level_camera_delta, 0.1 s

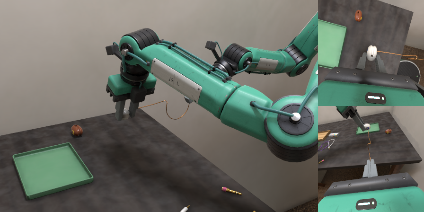R 92 387 1018, -74 47 -48, -55 -1 84, 0. L -86 376 876, -21 92 33, 84 0 55, 27. Camera 487, 0 38 93, 100 0 0

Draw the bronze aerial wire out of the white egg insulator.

R525482519500500500500 L500500500500500500490
